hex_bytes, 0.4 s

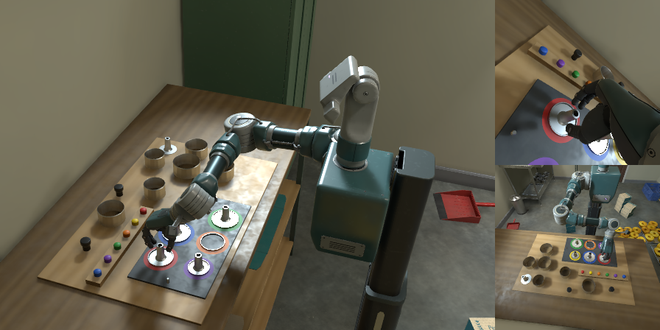R -199 1070 1113, -1 100 5, -93 -3 38, 35, tips 15 22 124, 24 72 125, 6 72 125, -10 41 60, -22 40 54. Base. Camera 1135, 2 58 82, 100 -4 0

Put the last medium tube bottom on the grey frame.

52297C6DE8047FF8979B580080080080080080080080080080180280D7FA80280B800800800
